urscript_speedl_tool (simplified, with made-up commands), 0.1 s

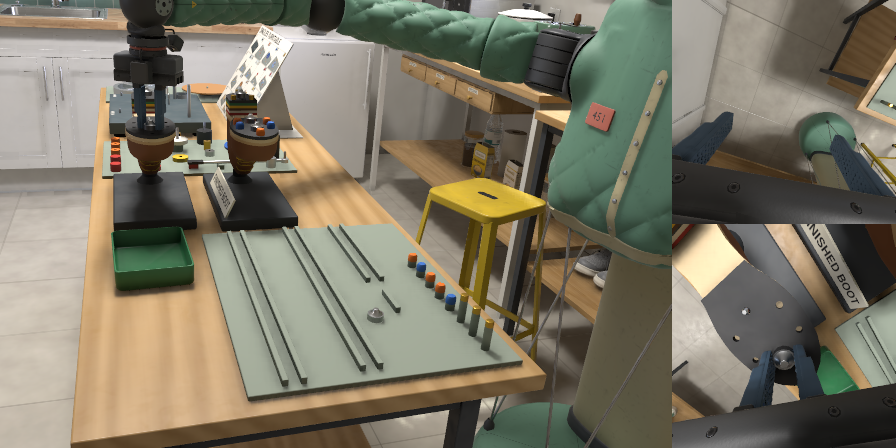R -317 310 1167, 0 100 0, 99 0 -11, 22. L 415 150 461, 0 100 0, -45 0 89, 110. Base. Camera 1306, 3 39 92, 100 -7 0

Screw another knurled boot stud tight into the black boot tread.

right: speedl(in_tool([0.000, 0.000, 0.000, 0.00, 0.00, 0.25]), a=5)
right: rq_move(178)
left: speedl(in_tool([0.000, 0.000, 0.000, 0.00, 0.00, 0.00]), a=5)
left: rq_move(0)
set_base([0.000, 0.000, 0.00])
